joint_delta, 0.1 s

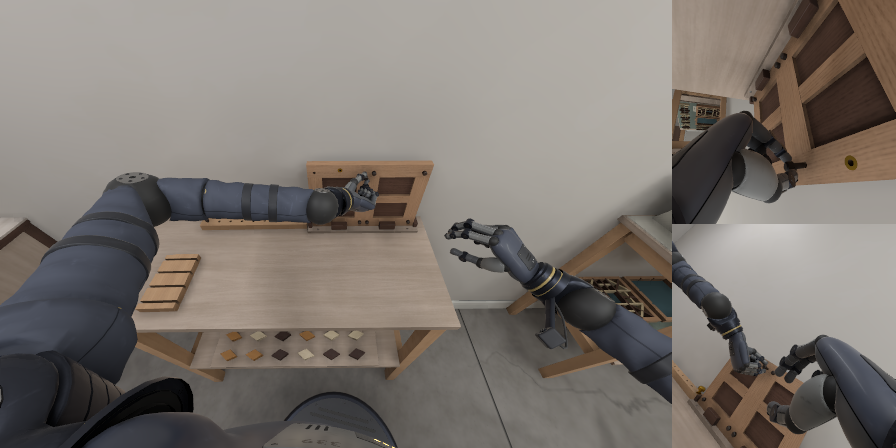R joints 10 69 -30 116 4 26 58, 477 -173 231, 47 73 -50, 27 42 87, 32, tips 15 24 124, 24 70 125, 6 70 126, -10 40 66, -22 39 60. L joints 81 36 -98 107 13 -45 -79, 654 45 239, 95 -25 19, -9 37 93, 2, tips 15 -34 124, 16 -58 126, 7 -44 67, -10 -41 60, -22 -40 54. Torso joints 766. Base. Head 12 47. Camera 128 17 617, 67 14 -73, 21 -98 0

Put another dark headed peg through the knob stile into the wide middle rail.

R500500500500500500500501t500501500i500500500r500500500l500500500 L501498500490503507498498t501495499i501505499m500500500r500500500l500500500 B500500500 E501500
